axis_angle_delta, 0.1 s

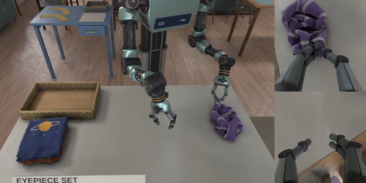R 565 -252 152, 19 18 -97, 71 66 26, 46, tips 0 -32 145, 12 31 147, -12 31 147. L 454 178 60, 47 -37 -80, -72 -68 -11, 0, tips 0 7 147, 12 -6 148, -12 -4 148. Base. Camera 1071 -586 872, -70 27 -66, 36 93 0

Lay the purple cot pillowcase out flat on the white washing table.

right position: 0.0 0.0 0.0; gripper: 4.6; thumb: 0.0 0.0 0.0; index: 0.0 0.0 0.0; middle: 0.0 0.1 0.0
left position: -1.4 0.8 0.4; rotation: -0.97 -0.15 -0.17 3.0; thumb: 0.0 -0.9 -0.4; index: 0.0 0.8 -0.3; middle: 0.0 0.6 -0.3
base: 0.0 0.0 0.0
